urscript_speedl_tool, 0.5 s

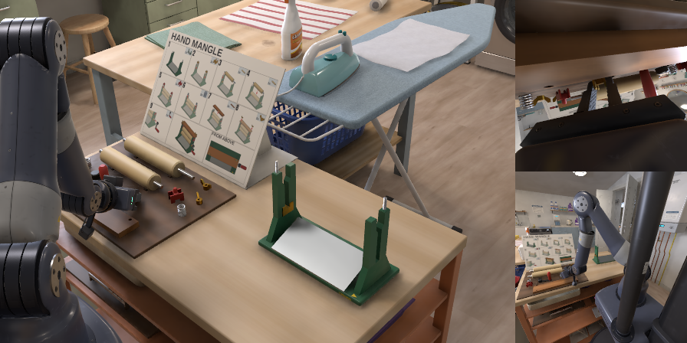R -329 832 1190, 24 56 79, -96 -1 30, 21. Base. Camera 860, -2 55 84, 100 4 0

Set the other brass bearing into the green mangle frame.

speedl(in_tool([-0.059, -0.023, -0.045, 0.04, 0.01, 0.00]), a=5)
rq_move(255)
set_base([0.000, 0.000, -0.002])
